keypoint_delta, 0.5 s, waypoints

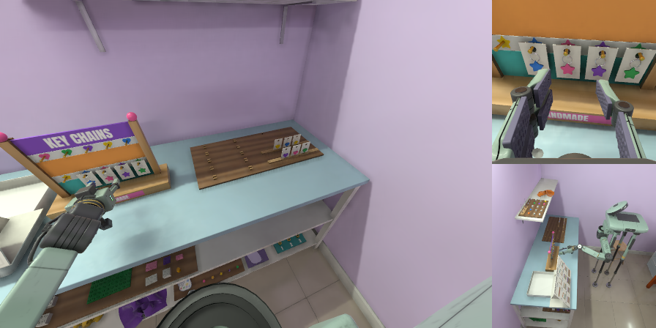R -476 423 364, -45 34 82, 88 0 48, 53. Base. Head -21 42. Camera 550, 0 66 75, 100 0 0

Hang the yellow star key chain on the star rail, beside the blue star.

R682489588506501505509501501 B500500500 E501500
